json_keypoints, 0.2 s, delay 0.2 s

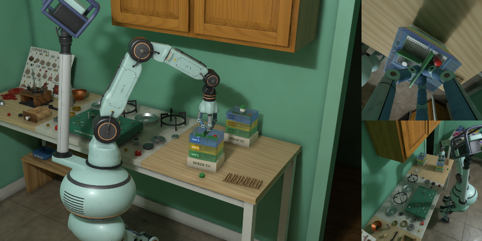R 312 -322 188, -5 0 -100, 12 -99 -1, 1, tips 0 -10 146, 5 4 146, -6 4 145. Base. Camera -1435 -1264 1116, 77 48 -41, 53 -85 0
{"arm": {"points": [317.7, -322.2, 308.3, 310.6, -311.4, 188.5, 313.2, -332.0, 188.3], "thumb": [0.0, -10.5, 146.1], "index": [5.1, 4.4, 145.5], "middle": [-6.4, 4.5, 144.7]}, "base": [0.0, 0.0, 0.000]}

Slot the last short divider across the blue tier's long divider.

{"arm": {"points": [318.1, -322.5, 293.6, 311.0, -311.7, 173.9, 313.5, -332.1, 173.7], "thumb": [0.0, 0.4, 140.6], "index": [-6.7, -3.7, 137.3], "middle": [4.9, -2.8, 137.5]}, "base": [0.1, -0.2, 0.000]}
